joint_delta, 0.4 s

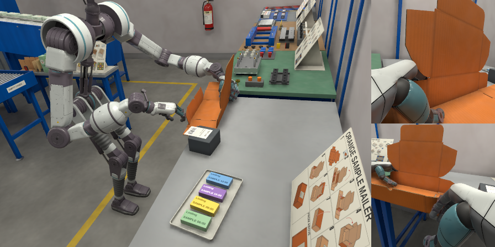R joints 9 19 -13 130 25 -57 27, 522 -64 832, 15 51 -85, 97 7 21, 42, tips 22 27 153, 30 89 154, 6 89 154. L joints 41 44 -29 86 108 -36 -22, 741 224 826, 6 -74 -67, -92 22 -32, 35, tips 28 -32 152, 30 -87 155, 6 -88 154. Torso joints 491. Base. Camera 1089 -1250 1565, -34 79 -51, 93 34 -10

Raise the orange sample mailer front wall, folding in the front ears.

R494488505496483507507501t500500500i500500500m500501501 L476468537478549486431505t493507501i500501500m500501501
